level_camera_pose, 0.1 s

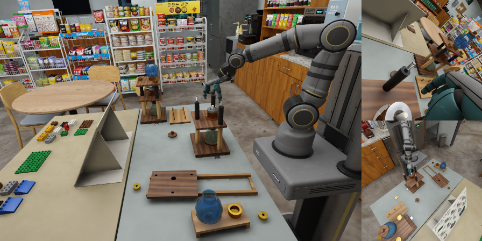R 125 363 908, 0 100 0, -74 0 68, 47, tips 13 -1 105, 13 80 106, 5 37 62. Base. Camera 615, -2 46 89, 100 5 0
R531591477500600500426500568047t500500500i500500500m500500500 B500500500

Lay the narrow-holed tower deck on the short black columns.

R531591477500600499426500568047t500499500 B500495500
